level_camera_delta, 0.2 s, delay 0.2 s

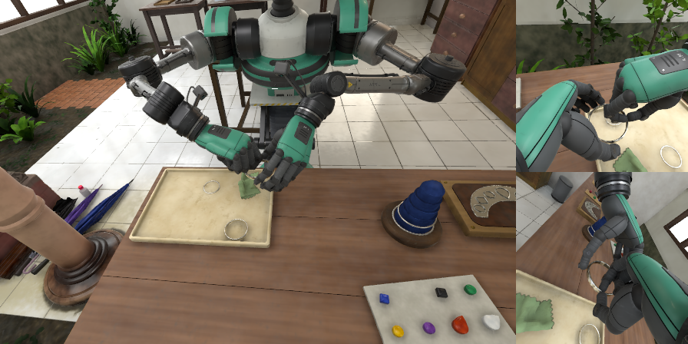R -59 378 385, 20 97 -11, 95 -22 -24, 0, tips 17 38 106, 20 52 107, 7 45 63, -10 43 56, -22 42 51. L -22 367 382, -65 76 3, 10 4 99, 69, tips 15 -4 125, 21 -88 125, 4 -90 125, -13 -89 122, -27 -89 109. Base. Camera 515, -6 70 71, 100 9 0

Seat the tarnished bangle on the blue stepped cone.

R500500500t501503498i501496498m500500500r500500500l501499500 L500500500500500500495t500496500i500503500m500503500r500502500l500501500 B500500500
